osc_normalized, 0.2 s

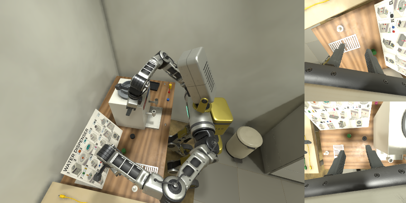R 448 38 430, 34 0 -94, -1 -100 0, 50. L 501 298 265, 0 0 -100, 72 -69 0, 50. Base. Camera 305 524 1066, 2 -65 -76, -100 -1 -1

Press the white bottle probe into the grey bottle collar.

[0.000, 0.000, 0.000, 0.000, 0.000, 0.000, 0.10, 0.000, 0.000, 0.000, 0.000, 0.000, 0.000, 0.08, 0.000, 0.000, -0.140]
